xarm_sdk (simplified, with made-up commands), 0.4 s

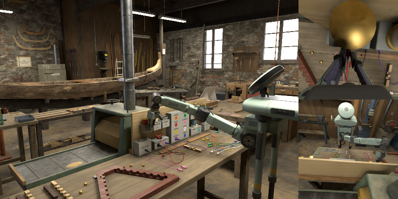R 798 396 207, 25 1 -97, 7 -100 1, 13. Base. Camera -392 1554 698, 71 -68 -16, -70 -72 -2
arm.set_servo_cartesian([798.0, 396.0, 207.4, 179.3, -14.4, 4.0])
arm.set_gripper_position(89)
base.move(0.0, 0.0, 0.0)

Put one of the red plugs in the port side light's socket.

arm.set_servo_cartesian([797.9, 396.0, 205.6, 179.6, -13.5, 3.9])
arm.set_gripper_position(54)
base.move(0.5, 0.1, 0.0)
